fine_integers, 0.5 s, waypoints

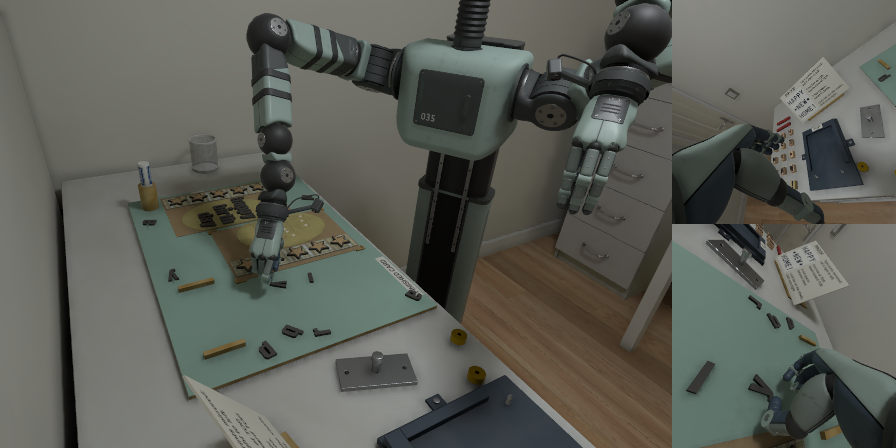R 549 -167 31, 0 0 -100, 93 36 0, 14, tips 14 20 91, 14 59 92, 6 36 62, -9 34 55. L 504 295 347, 0 0 -100, -100 0 0, 81, tips 13 10 103, 18 -89 104, 3 -89 105, -11 -90 102. Base. Camera 1115 298 584, -75 -43 -50, -52 85 5
54871,-16661,3120,-17766,-25861,-29,1440,1391,2047,9053,1395,5874,9190,558,3621,6210,-871,3394,5512,50441,29542,34652,22198,-22197,-12,8060,1261,1028,10332,1774,-8898,10427,337,-8947,10526,-1056,-9014,10208,0,0,0

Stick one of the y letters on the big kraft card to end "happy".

54878,-16732,1790,-17765,-25860,-24,157,1449,2722,8852,1502,5188,8940,559,3632,6170,-871,3364,5433,50454,29554,34643,22206,-22205,-29,8060,1260,1028,10332,1774,-8898,10427,337,-8947,10526,-1056,-9014,10208,-16,-5,0
